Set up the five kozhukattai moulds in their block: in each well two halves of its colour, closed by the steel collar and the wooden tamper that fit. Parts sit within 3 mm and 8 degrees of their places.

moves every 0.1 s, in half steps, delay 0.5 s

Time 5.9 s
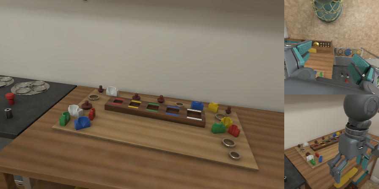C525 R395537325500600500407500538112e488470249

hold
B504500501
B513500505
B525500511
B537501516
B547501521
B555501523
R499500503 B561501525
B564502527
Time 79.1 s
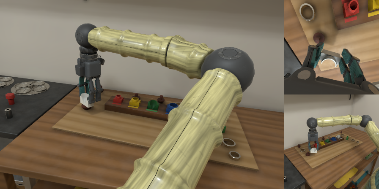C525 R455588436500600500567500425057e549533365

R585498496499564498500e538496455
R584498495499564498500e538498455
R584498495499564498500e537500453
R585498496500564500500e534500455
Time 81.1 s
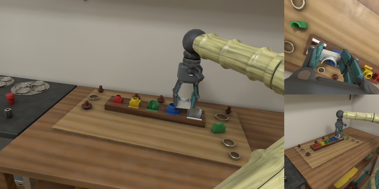C525 R549587431500600499401500510057e586533318

hold
hold
R500500500
R499502503
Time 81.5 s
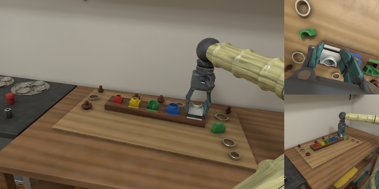C525 R560593430500600499403500523057e589537314

R498504505499500498500
R498504505
R499506503
R500508500
R500510500
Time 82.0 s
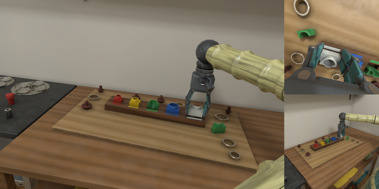C525 R560594430500600499403500523057e590537314

R497510499
R497510499
R500510500
R500510500
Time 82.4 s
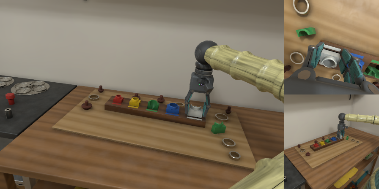C525 R560595431501600499403501523057e589537316

hold
hold
R497500499500500500510
R497500499500500500508
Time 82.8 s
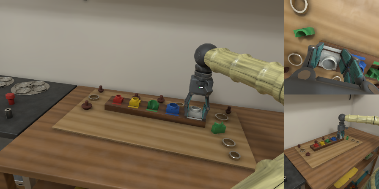C525 R560598431501600499403501523057e589538315

hold
hold
hold
R498484501
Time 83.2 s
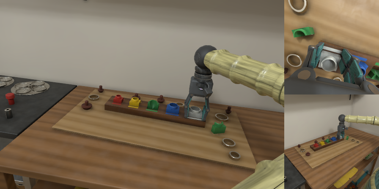C525 R560599431501600499403501523057e590538315

R500466500
R503450496e496488497
R507446492500498500495e499490494
R523462480500488500500e508500480
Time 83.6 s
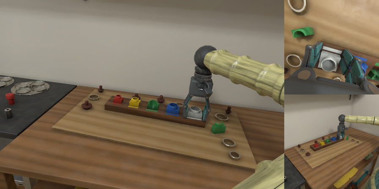C525 R560599431501600499403501523065e590538315

R541482466500476500500e518512464
R551496459500470500500e525524456
R553500458500468500500
R551504459500468500500
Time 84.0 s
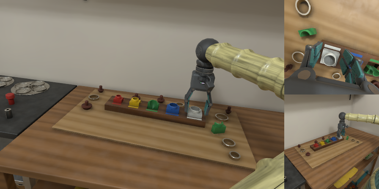C525 R561592431501600499403501523065e589536315

R551508459500468500500
R544516463500470500500
R534522470500476500500
R523522482500484500500
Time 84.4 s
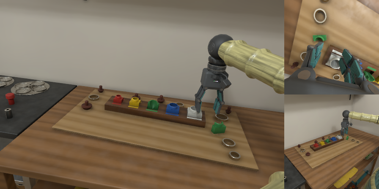C525 R570588424501600499400501505060e592539308

R512520492
R503514496499498498500
hold
hold
